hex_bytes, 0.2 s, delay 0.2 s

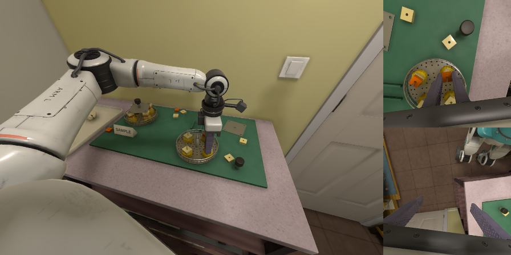R 428 168 39, 0 100 0, -85 0 52, 128. L 65 384 347, 0 100 0, -3 0 -100, 24. Base. Head 32 39. Camera 431, 0 63 78, 100 0 0

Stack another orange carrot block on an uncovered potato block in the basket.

800800800800800800000800800800800800800B13800800800800800
